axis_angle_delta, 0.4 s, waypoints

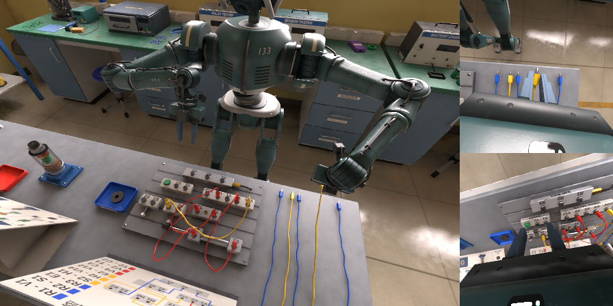R 371 -146 176, 36 0 -93, 0 100 0, 40. L 388 343 121, -49 3 -87, 14 99 -4, 13. Base. Camera 860 143 710, -65 -17 -74, -27 96 1

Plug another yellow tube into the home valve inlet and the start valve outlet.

right position: 0.0 0.0 0.0
left position: -1.4 -2.1 9.2; rotation: -0.20 -0.97 -0.13 24.9; gripper: 0.0
base: 0.0 0.0 0.0
